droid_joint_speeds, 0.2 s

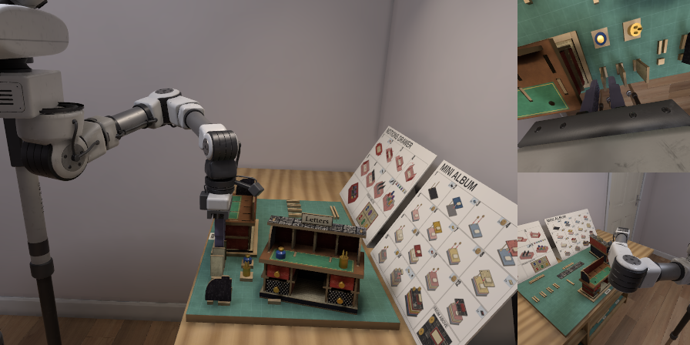R joints -56 101 90 131 81 83 -64, 599 -60 79, 0 0 -100, -17 -99 0, 18. Torso joints 610. Base. Camera 544 -921 506, 15 94 -29, 99 -15 3

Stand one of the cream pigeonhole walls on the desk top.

[0.03, -0.04, 0.12, 0.01, 0.11, -0.06, -0.07, 0.83, 0.000, 0.000, 0.000, 0.00]
